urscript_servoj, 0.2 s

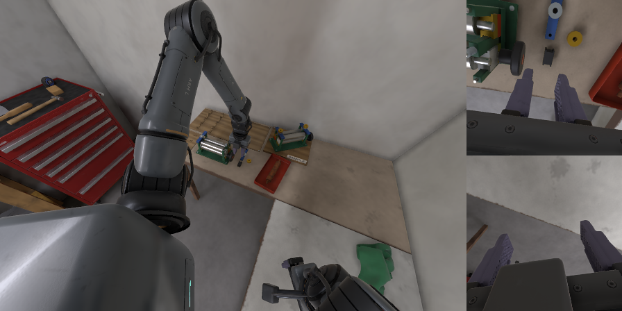R joints 135 0 -119 122 -43 25 -149, 320 24 243, 0 0 -100, 0 -100 0, 94. L joints -23 130 -38 112 -19 15 -6, 277 583 110, -1 0 -100, 84 -55 0, 31. Torso joints 643. Base. Head 82 52. Camera 171 74 754, 9 61 -79, 99 -14 0
servoj([2.3561, -0.0076, -2.0785, 2.1237, -0.7462, 0.4320, -2.6048]) # right
rq_move(0) # right
servoj([-0.4098, 2.2639, -0.6610, 1.9627, -0.3347, 0.2629, -0.1059]) # left
rq_move(171) # left
set_torso([0.643])
set_base([0.000, 0.000, 0.0000])
set_head([1.4257, 0.9115])

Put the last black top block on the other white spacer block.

servoj([2.3526, -0.0090, -2.0808, 2.1234, -0.7447, 0.4278, -2.6051]) # right
servoj([-0.5541, 2.1677, -0.5450, 1.8946, -0.3442, 0.1963, -0.1122]) # left
set_torso([0.645])
set_base([0.000, 0.000, -0.0002])
set_head([1.4235, 0.9116])
